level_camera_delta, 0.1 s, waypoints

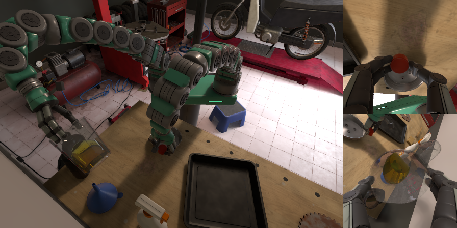R -305 447 353, 61 66 -44, 8 -60 -80, 110, tips 0 -64 146, 12 63 147, -12 63 147. L -22 651 425, -2 99 11, -91 -7 40, 30, tips 0 24 145, 12 -22 146, -12 -22 146. Camera 740, 2 72 69, 100 -2 0

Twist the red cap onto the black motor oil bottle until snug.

R490501507495500492485t500535500i500471501m500471501 L500500500500500500485t500471488i500525490m500526489
